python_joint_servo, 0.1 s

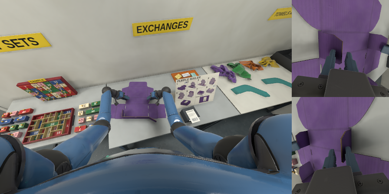R joints -2 19 70 34 -74 -3, 604 -75 72, 24 54 -80, 8 -84 -54, 25. L joints 6 26 60 36 -81 -19, 619 144 72, 16 -57 -80, -19 -82 54, 25. Torso joints 759. Base. Camera 101 -5 872, 55 -4 -84, -7 -100 0
right.servo_j([-0.041, 0.330, 1.230, 0.589, -1.294, -0.052])
right.gripper.move(0.025)
left.servo_j([0.111, 0.452, 1.043, 0.636, -1.413, -0.330])
left.gripper.move(0.025)
torso.move(0.759)
base.move(0.000, 0.000, 0.000)

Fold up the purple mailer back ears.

right.servo_j([-0.096, 0.382, 1.110, 0.605, -1.248, -0.016])
left.servo_j([0.053, 0.487, 0.946, 0.644, -1.378, -0.295])
